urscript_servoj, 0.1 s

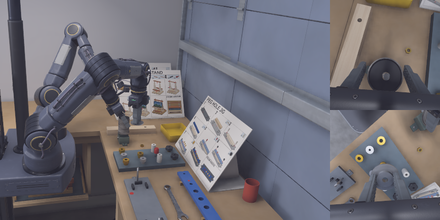R joints -2 38 43 90 -41 79 -94, 443 -30 197, 0 0 -100, 50 87 0, 31. L joints 19 24 43 132 -88 46 97, 421 158 107, 49 7 -87, 15 -99 0, 72. Torso joints 556. Base. Camera 181 -1379 747, 26 90 -34, 97 -25 7
servoj([-0.0395, 0.6668, 0.7446, 1.5715, -0.7091, 1.3814, -1.6416]) # right
rq_move(183) # right
servoj([0.3298, 0.4207, 0.7461, 2.2991, -1.5344, 0.8008, 1.6852]) # left
rq_move(88) # left
set_torso([0.556])
set_base([0.000, 0.000, 0.0000])

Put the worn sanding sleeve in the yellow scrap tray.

servoj([-0.0395, 0.6660, 0.7452, 1.5718, -0.7084, 1.3821, -1.6415]) # right
rq_move(255) # right
servoj([0.3264, 0.4451, 0.7301, 2.2977, -1.5721, 0.8015, 1.7102]) # left
rq_move(89) # left
set_base([0.000, 0.000, 0.0003])
